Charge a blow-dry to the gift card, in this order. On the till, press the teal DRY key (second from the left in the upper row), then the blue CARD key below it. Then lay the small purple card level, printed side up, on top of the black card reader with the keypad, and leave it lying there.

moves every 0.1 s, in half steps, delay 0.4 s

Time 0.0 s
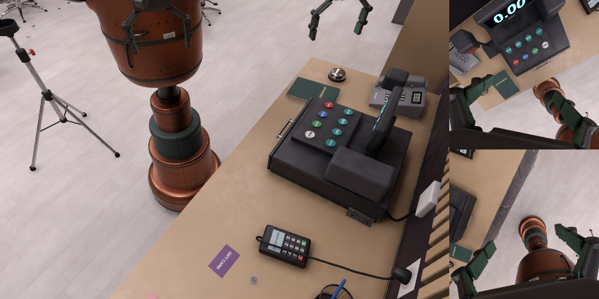C550 R455607436500600500402500479138e369557428 L586611460500600500402500479138e563543546

hold
R498502501 L498502501
R498510501e502520495 L498510501e500512500
R498524501e504540492 L500524500e502526499
R500538500e505560490 L500538500e502544499
R499550498e505570490 L500550500e504556501
R499562498e504578488 L500562500e506564500
R500570500e504580488 L500568500e508566499
R500566500e504574488 L498566501e508566499
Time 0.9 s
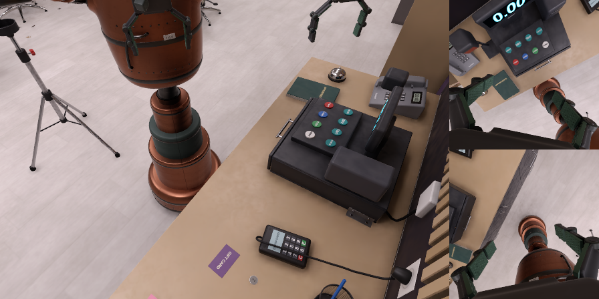C550 R454610436500600500402500479138e370562427 L586615460500600500402500479138e563546546

R500562500e505570490 L497560499e506564500
R500556500e503566490 L498556501e506566500
R498556501e505568490 L500556500e508568499
R498556501e505566490 L500556500e509568501
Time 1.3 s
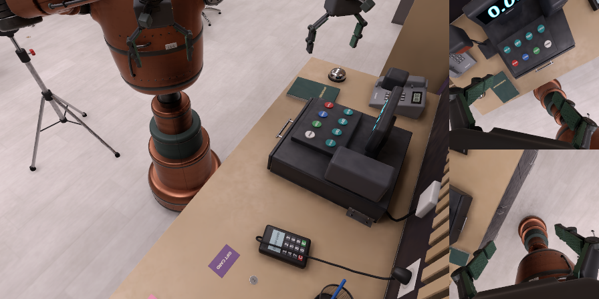C550 R454620436500600500402500479138e370571426 L586624460500600500402500479138e564554547

R498554501e505564490 L500554500e508568499
R500558500e505566490 L500558500e511570501
R500554500e505562490 L498554501e511570501
R500554500e504562488 L498554501e513572500
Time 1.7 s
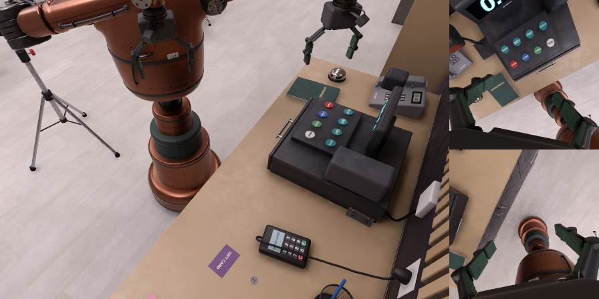C550 R455629436500600500402500479138e371583424 L586634460500600500402500479138e565565547

R500552500e504560488 L498552501e513572500
R498552501e504562488 L500552500e513574500
R498556501e504564488 L500554500e515580499
R498556501e506566485 L498556501e519588500
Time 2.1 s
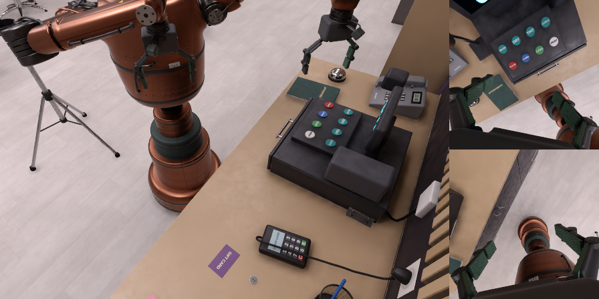C550 R455639436500600500402500479138e372593422 L586643460500600500402500479138e567576547

R498554501e506564485 L498554501e521592499
R500550500e508562487 L499550503e525600498
R499544503e508558487 L499544503e528610495
R499534503e509550489 L499534503e527610493
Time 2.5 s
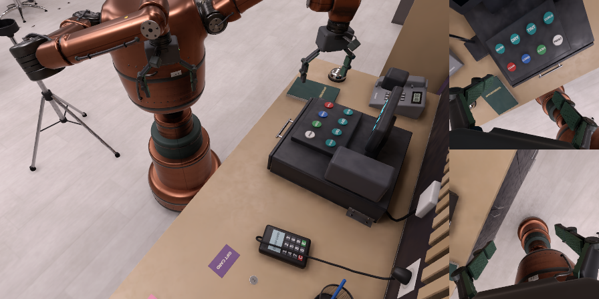C550 R455648436500600500402500479138e372603420 L586652460500600500402500479138e569588548

Re508534491 Le520580491
hold
hold
L497500503
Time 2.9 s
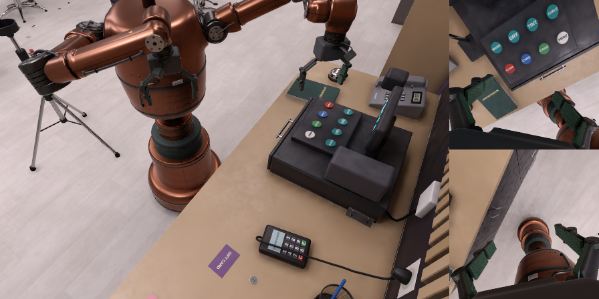C550 R455656436500600500402500479138e373614418 L586660460500600500402500479138e573605548

hold
hold
hold
L506502494500500500460
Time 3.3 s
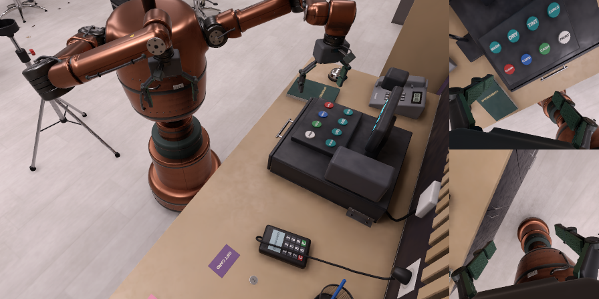C550 R454657436500600500402500479138e374618417 L586661460500600500402500479138e576615547

L513502483500498500460e458400489
L524504473500494500460e444376473
L530504464500492500460
L536506456499492498460
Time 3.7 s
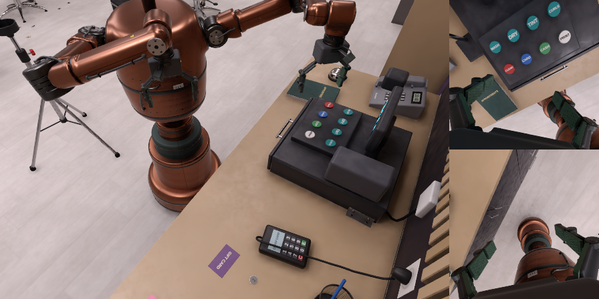C550 R455657436500600500402500479138e374618417 L586662460500600500402500479138e576616547

L540508450497492499460
L544510449497488499460
L543512447497486499460
L544514449499482498460
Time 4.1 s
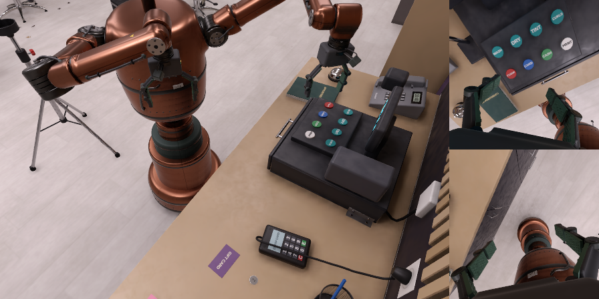C550 R454657436500600500402500479138e374618417 L589662456499600501403500476110e568599543

L544516449499482498460
L539520453499480498460e486508429
L535520459497478499460e495520442
L527522468497476499460e502524455
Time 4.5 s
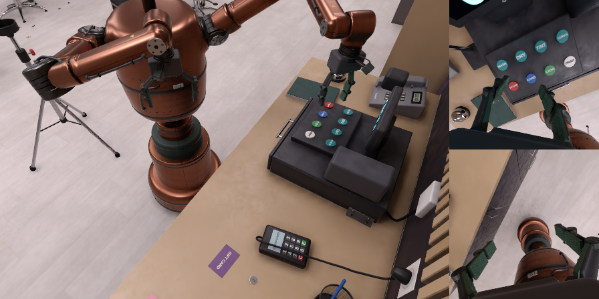C550 R454657436500600500402500479138e374618417 L597664446500600500405500469069e561590528

L523524475497476499460e504522467
L515526482499478498467e504518475
L511530488500482500500e507520485
L506530494e506516492
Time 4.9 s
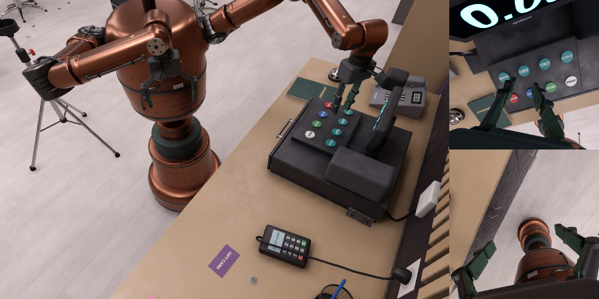C550 R454657436500600500402500479138e374618417 L603667440500600500409500459037e559591518

L503528497
L502530499
L498532501
L499524503
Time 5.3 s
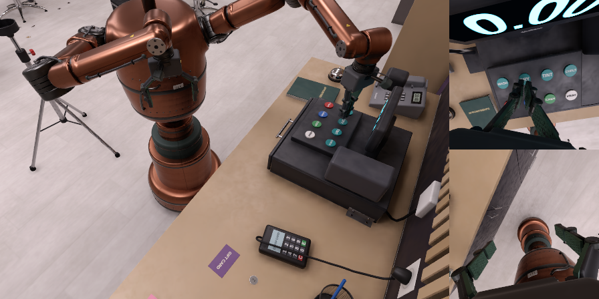C550 R454657436500600500402500479138e374618417 L606672437500600501414500448001e560595513

hold
L500508500
hold
hold
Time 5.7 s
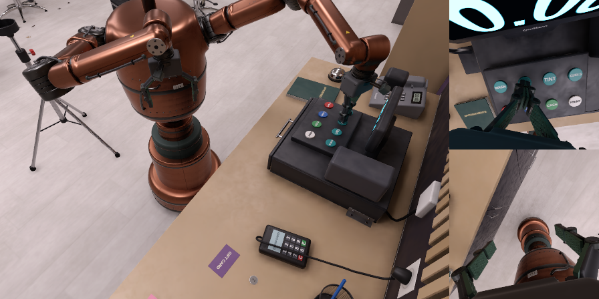C550 R454657436500600500402500479138e374618417 L606677437500600500415500447000e561597512

hold
L500486500
L497468503
L483456512
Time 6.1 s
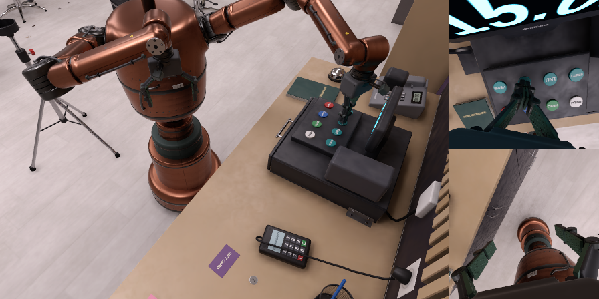C550 R454657436500600500402500479138e374618417 L606677437500600500415500447000e561597512

L464458525
L438472540
L424490551
L428516548
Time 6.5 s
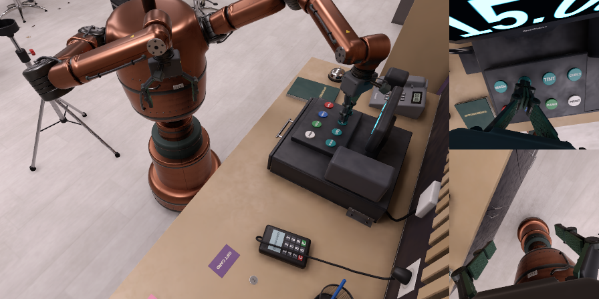C550 R455657436500600500402500479138e374618417 L606675437500600500415500447000e561597513

L443536538
L465546522
L482542510
L493528504
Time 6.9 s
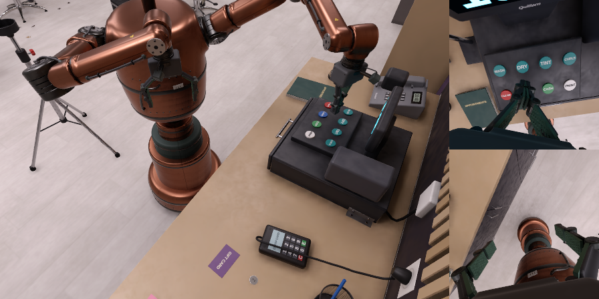C550 R454657436500600500402500479138e374618417 L597671443500600500415500447000e563594523

hold
hold
hold
R473500503e467482503 L494478500500500500540e503502501
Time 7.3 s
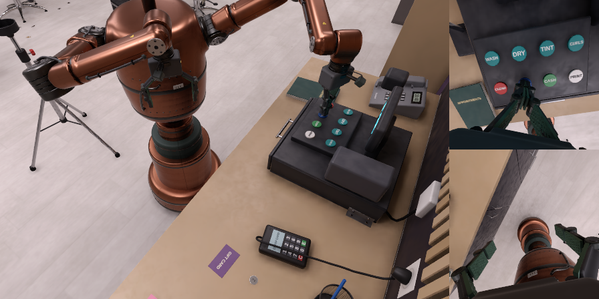C550 R454657436500600500402500479138e374618417 L591677446500600500415500447000e566597531

R445500506e432460511 L489452498497500499500e498494513
R412498509e391440520 L488442496487500492500
R391498514e374442528 L485450494473500484500
R382498515e372464529 L487470492463500479500
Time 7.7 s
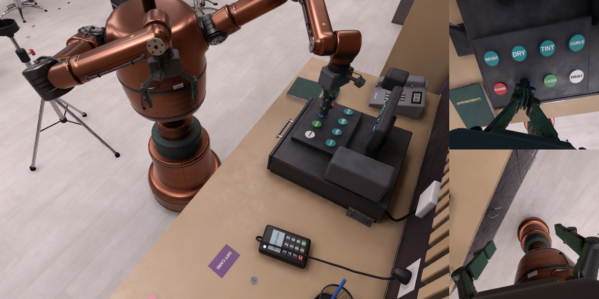C550 R454657436500600500402500479138e374618417 L591677446500600500415500447000e566597532

R382498515e374488528 L487484487458500476500
R384500512e379504529 L489490485457500474500
R383500510 L486490484457500474500
R394500511 L485488486457500472500
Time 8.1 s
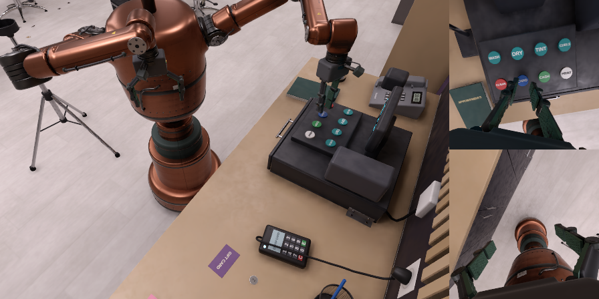C550 R438657438501600499402501479138e355609421 L589669446508599489415500447039e571604542

R413500511 L487488487457500474500
R444500509 L487492487457500474500
L487494486457500474500
R490500501 L483494482457500474500
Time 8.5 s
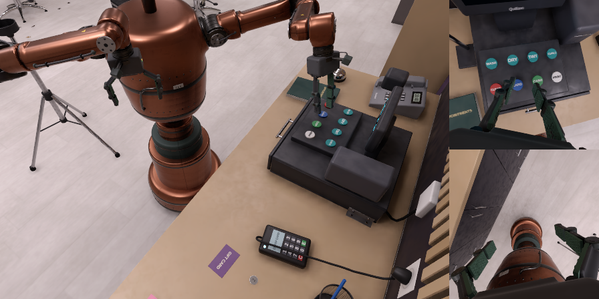C550 R422657439501600500402501479138e339609424 L587668443520593468415500447046e578625551

L482496483457500474500
L478496480457500474500
L473498476457500474500
L459498461463500479500
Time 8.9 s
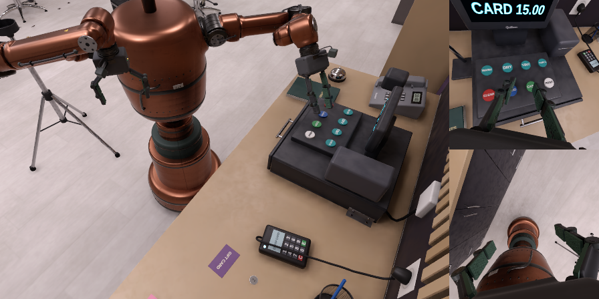C550 R412657441501600500402501479138e328611429 L585666441534576445415500447046e579647559

L443504445471500482500
L429508429e519452437
Re500500500 L422514419e523402412
L427514421500502500500e519372407
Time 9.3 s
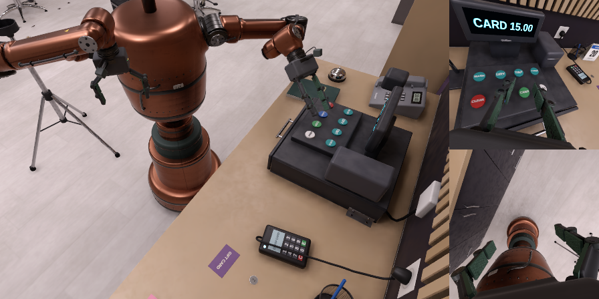C550 R412657441500600500402500479138e328611429 L582666438543559431415500447046e577657563

L444514435503500503500e509404408
L457510447506500504500e507474415
L462512452508500506500e504548408
L455514443508502506500e497594391
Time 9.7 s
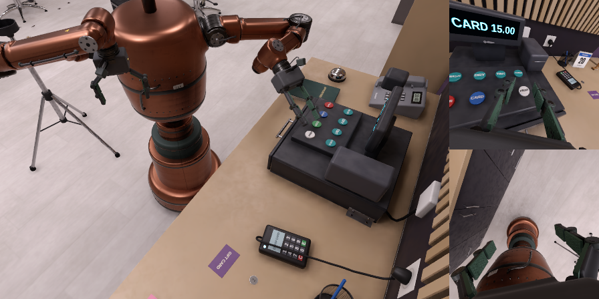C550 R412657441500600500402500479138e328611429 L570668426547549426415500447046e580652555

L438518424511500507500e485612357
L422520406513500508500
L409524394516500509500
L406524386516500509500
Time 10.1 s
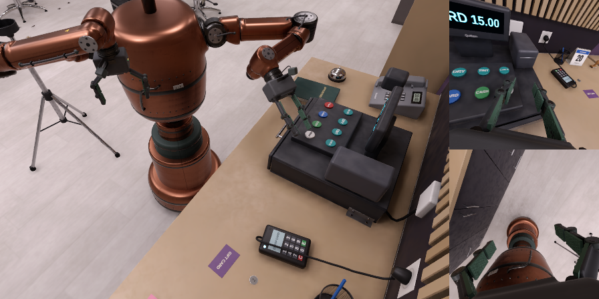C550 R412657441500600500402500479138e329611429 L563670417546552428416500446046e581644540

L408524385513500508500
L411524387513500508500
L413524388511500509500
L415526385511500507500
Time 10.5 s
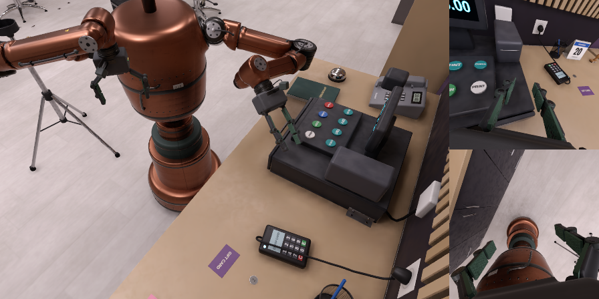C550 R412657441500600500402500479138e328611429 L551673402544560433416500446046e578661515

L416526385509500508500e416502385
L416526385508500506500
L418526384
L420528383
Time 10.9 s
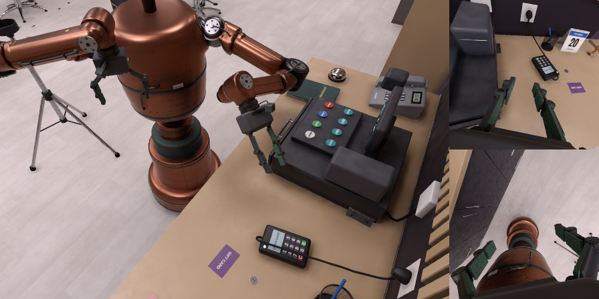C550 R412657441500600500402500479138e328611429 L537678383541567438416500445046e566667488

L422530383
L426530382
L428532381
L430534380
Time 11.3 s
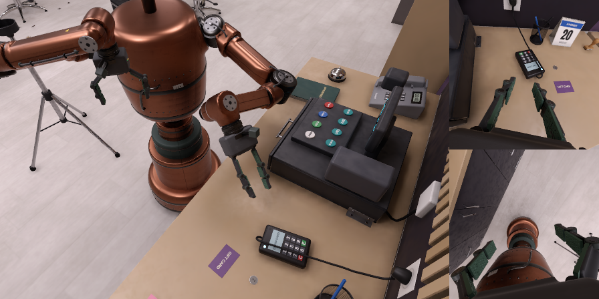C550 R412657441500600500402500479138e329611429 L523682363539571442417501445046e551667469

L432538382
L440542385
L453544398
L467540416
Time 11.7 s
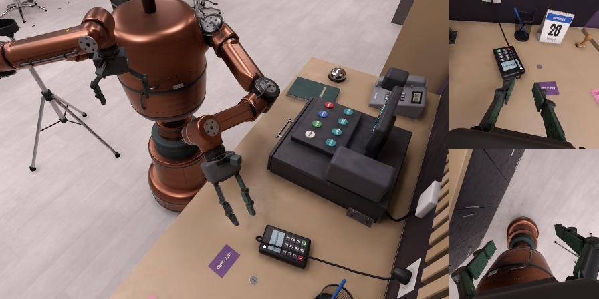C550 R412657441500600500402500479138e329611429 L510687344539571442417501445046e533666455

L485528448
hold
hold
hold
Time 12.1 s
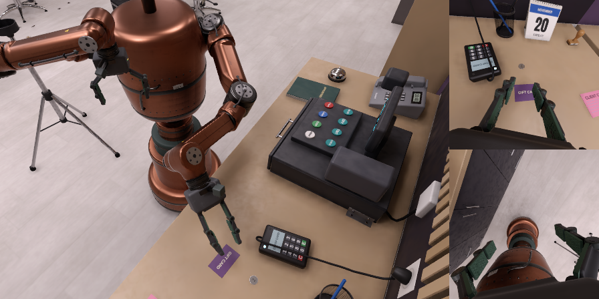C550 R412657440500600500402500479138e329611429 L500693325540571442417502445046e512662445

hold
L503520501
L503538501
L503552503
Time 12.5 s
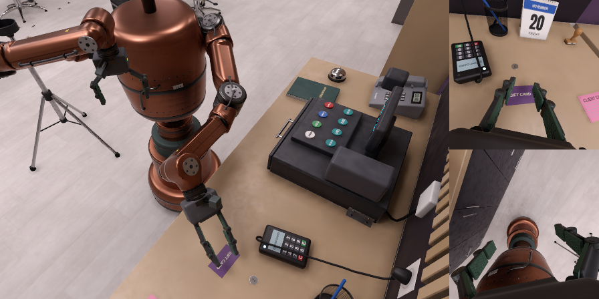C550 R412657441500600500402500479138e328611429 L499696321539571441416501445046e503661443

L503550501
L501544502
L499536503
L489526510501500502500
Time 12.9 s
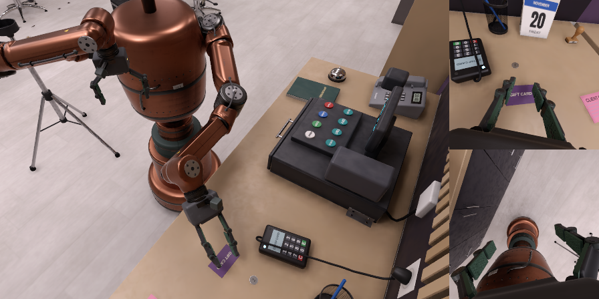C550 R412657441500600500402500479138e328611429 L499700321539571441416500445046e503662443

L479520518
L459518529505498502500
L443518538508496504500
L424520551510494505500e488512502
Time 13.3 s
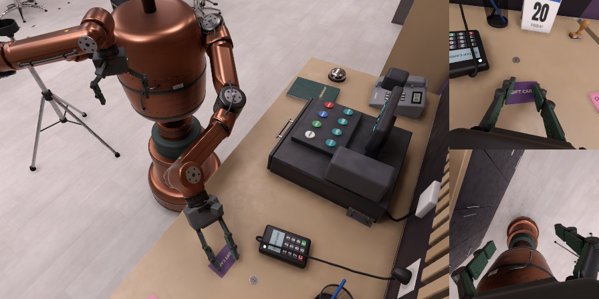C550 R412657441500600500402500479138e328611429 L499706321539570440416500445046e503666444

L411520560511494507500
L404520566511494507500
L399520568511494507500
L397520569511494507500
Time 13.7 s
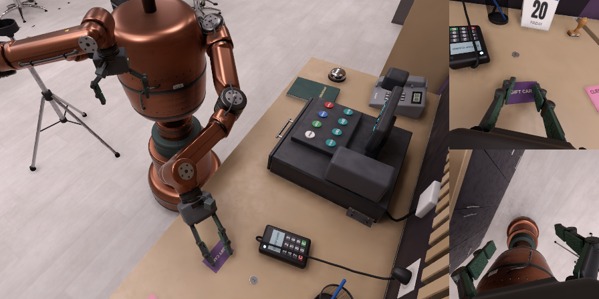C550 R412657441500600500402500479138e328611429 L492705326540571441417500444046e503669445

L399520568511494507500
L404520564511494509500
L414520559511494507500
L428520550511496507500e468506500
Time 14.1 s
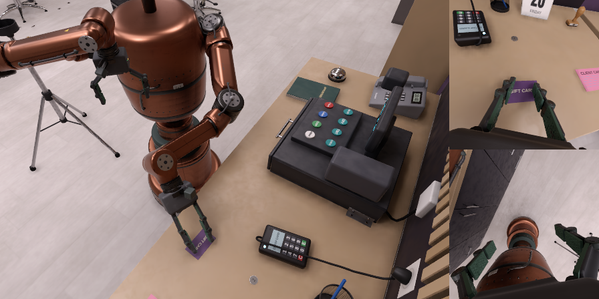C550 R412657441500600500402500479138e328611429 L479705335540573445419500441046e501670445

L443520538
L464520525508498506500
L480520515
hold
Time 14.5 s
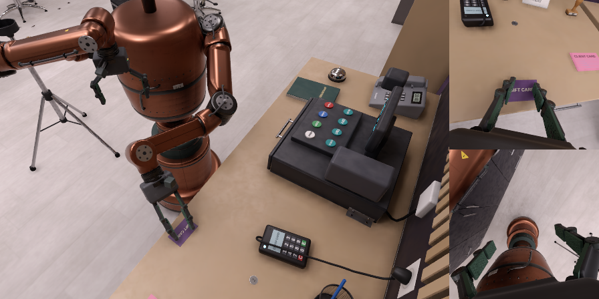C550 R412657441500600500402500479138e328611429 L464705344540576449421500439046e495673445

hold
L495518504
hold
L493518504
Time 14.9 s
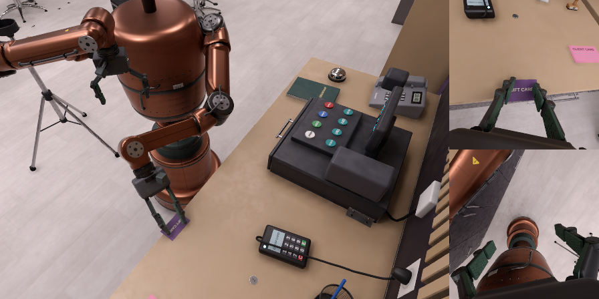C550 R412657441500600500402500479138e328611429 L459705348539577450422500438046e492673445

L488518508503496503500
L486514509503494503500
L488508508
L493502504
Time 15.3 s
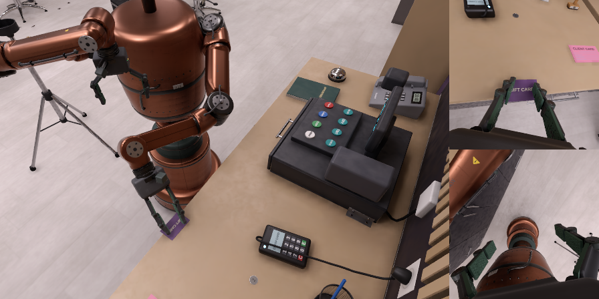C550 R412657441500600500402500479138e328611429 L458705348539578451422500438046e491673444

L497492503
L499488503503500501500
hold
hold
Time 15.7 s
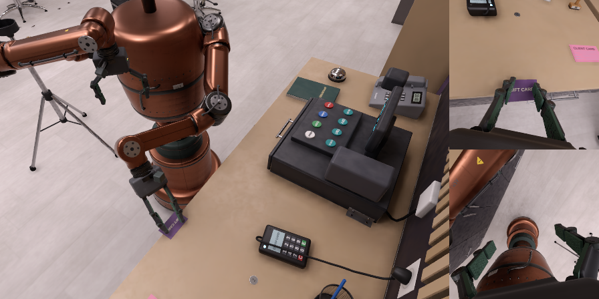C550 R412657441500600500402500479138e328611429 L457705349540578452423500436046e490673444

hold
hold
hold
hold
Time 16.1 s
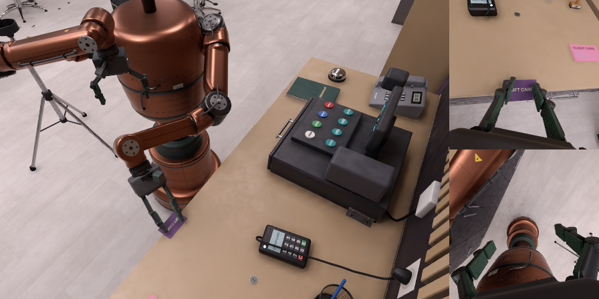C550 R412657441500600500402500479138e328611429 L456704349540579453423500436046e489672444

L492500507500490500540
L484500514500480500540
L477500518500472500540
L479502518500468500540
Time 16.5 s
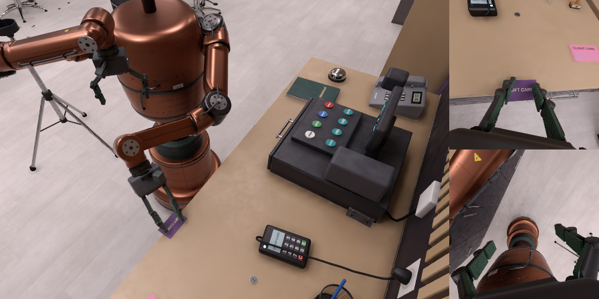C550 R412657441500600500402500479138e328611429 L456704349540579453423500436046e489672444

L486504513500466500539
L491510510500466500500
L496514506
L497518503500488500500
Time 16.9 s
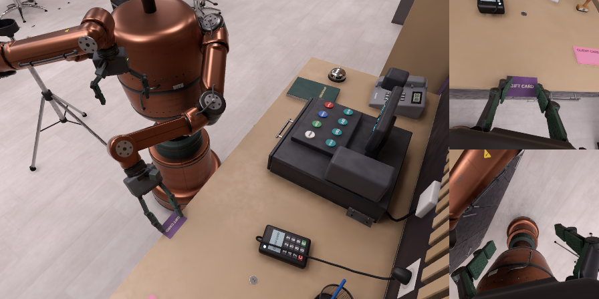C550 R412657441500600500402500479138e328611429 L454704351544579457431500428064e485671444

L501518502
L500514500
L500510500
hold
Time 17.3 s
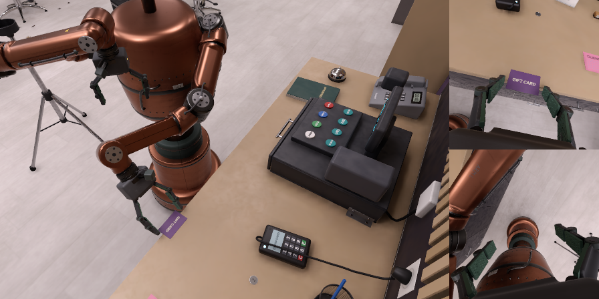C550 R412657441500600500402500479138e328611429 L452706353551579466444500417099e474668444

hold
hold
hold
L501500502500500500483
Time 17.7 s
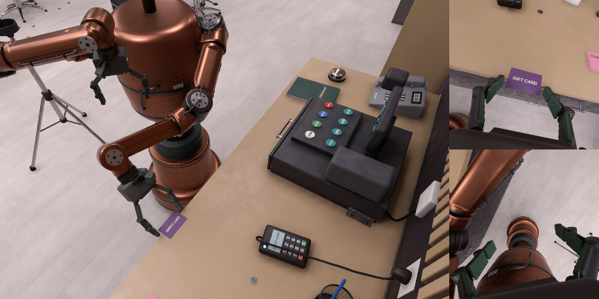C550 R412657441500600500402500479138e328611429 L452708353551579466444500417099e473669444

hold
hold
hold
hold
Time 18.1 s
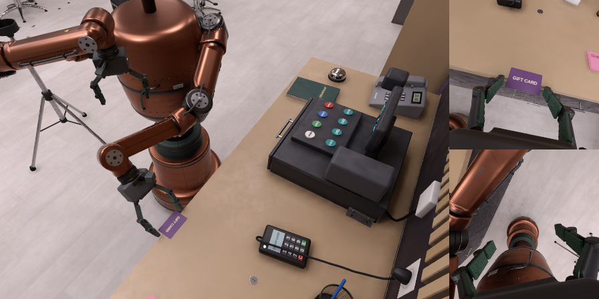C550 R412657441500600500402500479138e328611429 L452708353551579466444500417099e473669444

hold
L502488499
L506468500
L522450497500502500500
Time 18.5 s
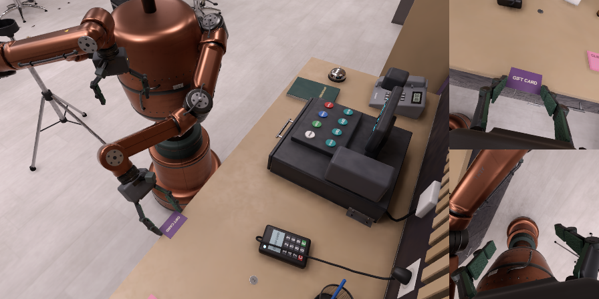C550 R412657441500600500402500479138e328611429 L452708353551579466444500417085e473669444

L544438493500506500500
L570440489500516500500e585488488
L588448487503528501500e616498494
L602460484504538501500e636506502
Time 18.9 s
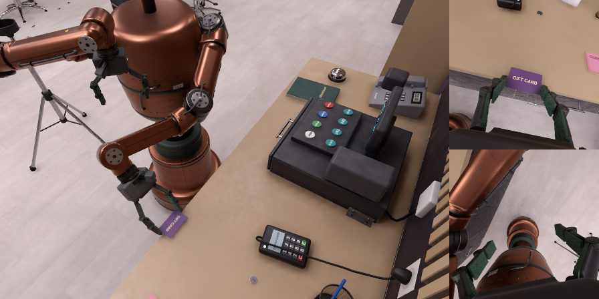C550 R412657440500600500402500479138e328611429 L453706353551579466444500417085e473669444

L612468483504544501500e641510511
L618474481504546501500e642508521
L624478481504546501500e639504529
L629482482504546501500e632500535
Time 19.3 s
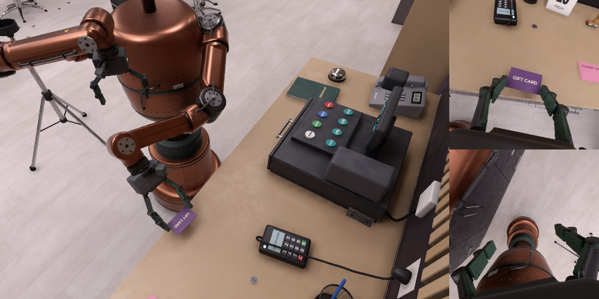C550 R412657441500600500402500479138e328611429 L466696350546579460434501425085e490667443

L633486480504546501500e626496542
L633490480505546502500e619494546
L633492480505546502500e609490547
L631496481505546502500e598486547
